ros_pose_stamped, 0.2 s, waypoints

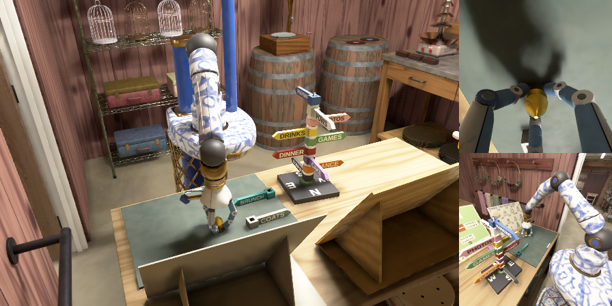R 545 -152 28, 0 0 -100, -77 64 0, 26, tips 0 -20 147, 18 11 147, -19 11 146. Base. Camera 1335 -412 731, -82 32 -48, 38 92 -4
pose: {position: {x: 0.5453, y: -0.1524, z: 0.0276}, orientation: {x: -0.423, y: 0.906, z: 0.000, w: 0.000}}
gripper: {position: 0.0259}
thumb: {thumb_x: 0.0000, thumb_y: -0.0196, thumb_z: 0.1467}
index: {index_x: 0.0178, index_y: 0.0114, index_z: 0.1469}
middle: {middle_x: -0.0194, middle_y: 0.0108, middle_z: 0.1464}
base: {forward: 0.0000, left: 0.0000, turn_left: 0.000}

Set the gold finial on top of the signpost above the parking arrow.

pose: {position: {x: 0.5453, y: -0.1524, z: 0.0279}, orientation: {x: -0.423, y: 0.906, z: 0.000, w: 0.000}}
gripper: {position: 0.0111}
thumb: {thumb_x: 0.0000, thumb_y: -0.0118, thumb_z: 0.1438}
index: {index_x: 0.0080, index_y: 0.0043, index_z: 0.1420}
middle: {middle_x: -0.0098, middle_y: 0.0058, middle_z: 0.1424}
base: {forward: 0.0001, left: -0.0001, turn_left: 0.000}
